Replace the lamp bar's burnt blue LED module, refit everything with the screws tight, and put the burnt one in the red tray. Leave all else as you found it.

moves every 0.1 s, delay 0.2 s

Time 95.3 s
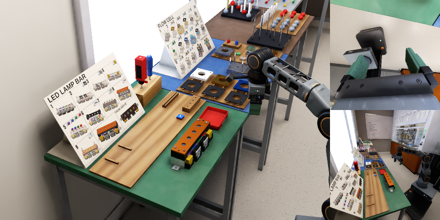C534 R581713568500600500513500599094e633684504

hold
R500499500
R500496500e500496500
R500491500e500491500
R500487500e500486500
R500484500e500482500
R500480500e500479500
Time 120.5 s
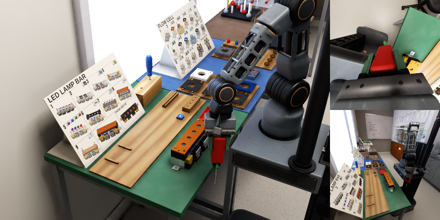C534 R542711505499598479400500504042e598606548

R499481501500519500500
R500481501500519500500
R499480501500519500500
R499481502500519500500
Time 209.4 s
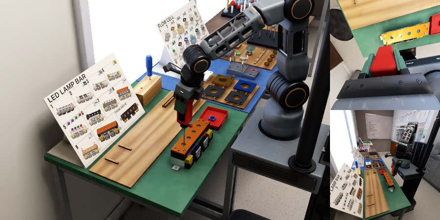C534 R513693535482598511552500585042e597607550

R501507499
R501509499
R500508500
R500508500
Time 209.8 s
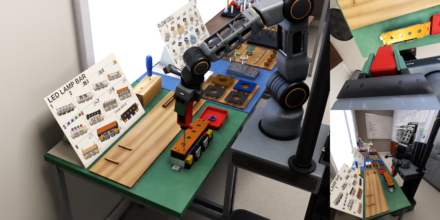C534 R514695535482598511552500585042e596607550

R500508500
R500509500
hold
hold
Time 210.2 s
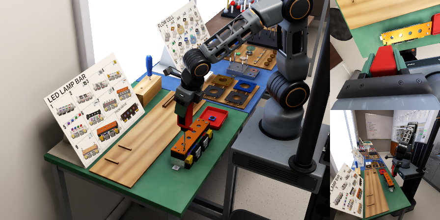C534 R514696534482598511552500585042e595607550

hold
hold
R500509501
hold
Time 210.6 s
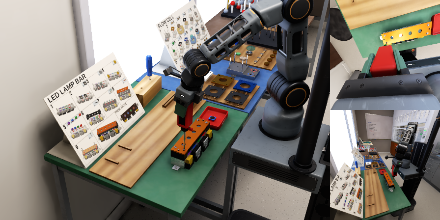C534 R514696534482598511552500585042e595607550

hold
hold
hold
hold
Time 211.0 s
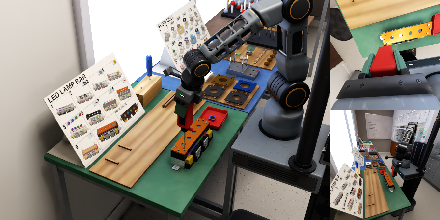C534 R514696535482598511552500585042e595607550

R500509500
hold
hold
hold
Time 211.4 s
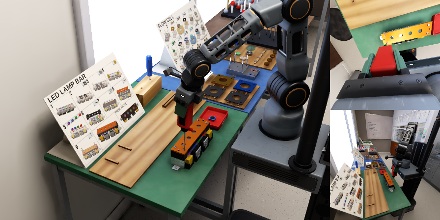C534 R514696534482598511552500585042e595607550

hold
hold
hold
R500508501
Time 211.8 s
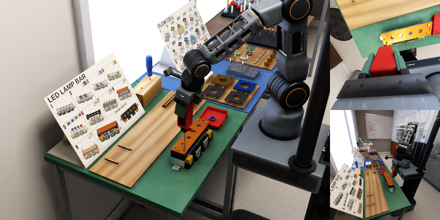C534 R514697534482598511552500585042e595607550

hold
hold
hold
hold
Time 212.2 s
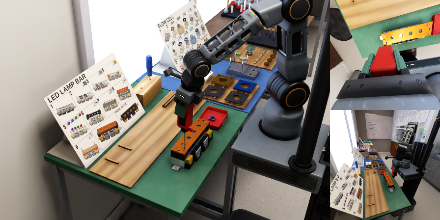C534 R514697535482598511552500585042e595607550

hold
hold
hold
hold
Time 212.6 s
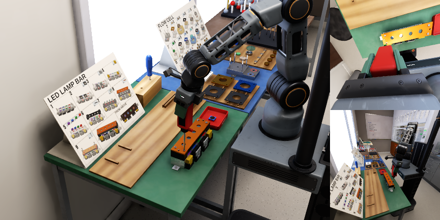C534 R514697535482598511551500586042e595607550

hold
hold
hold
hold
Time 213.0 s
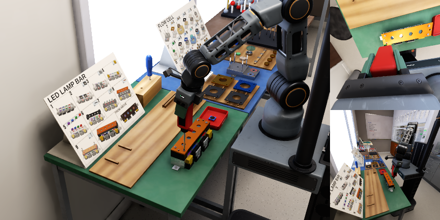C534 R514697535481598511550500586042e595607550

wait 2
R500503500500501500500
R500498500500500500500
R500491500500499500500
R499484502500498500500
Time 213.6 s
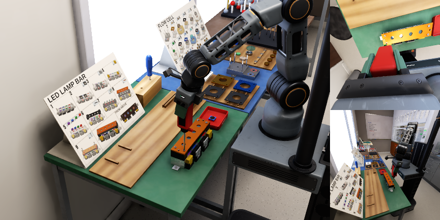C534 R514697534481598511550500587042e595607550

R496482511
R492489522
R486494536
R482495547
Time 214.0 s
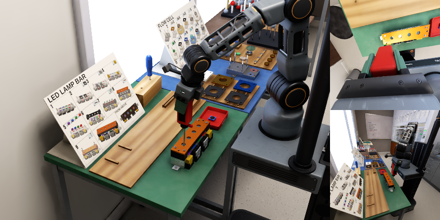C534 R513692536481598510548500588042e597607551

R480496552500501500500
R479496553
R479497553
R480497554
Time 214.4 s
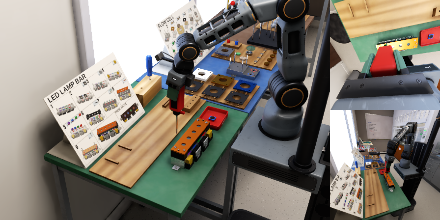C534 R506691554482598510549500587042e593607552

R480498554501501500500
R479499554
R479500553
R479501554
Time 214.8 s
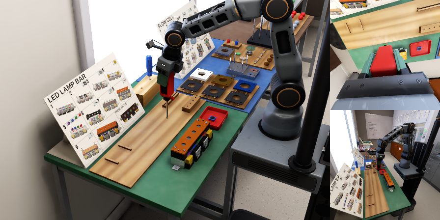C534 R497690577482598510549500587042e584609557

R479501554501501501500
R479502554
R478503554500501500500
R478504553500501500500
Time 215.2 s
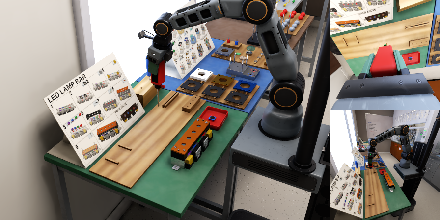C534 R487690599481598511550500587042e573614565

R479504553
R480504553
R479505553
R479506551501501500500
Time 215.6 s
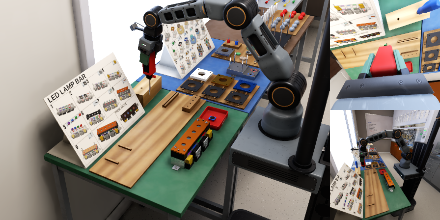C534 R478692622482598511551500586042e561625577

R483507542
R487506531
R493504517
R497501505
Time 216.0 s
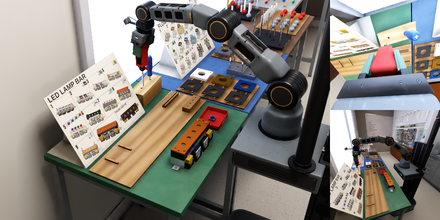C534 R470695643482598511552500586042e550643590

hold
hold
R501504498
R501509497
